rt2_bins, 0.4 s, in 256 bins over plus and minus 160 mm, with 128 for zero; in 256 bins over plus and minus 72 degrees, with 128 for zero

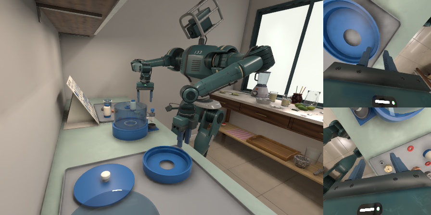R 380 -132 150, 0 1 -100, 92 -38 -1, 72. L 476 341 85, 0 0 -100, -100 -8 0, 36. Base. Camera 920 743 407, -59 -75 -28, -79 60 6

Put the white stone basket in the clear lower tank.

0 111 53 121 128 127 122 89 128 128 128 128 128 128 171 128 128 128
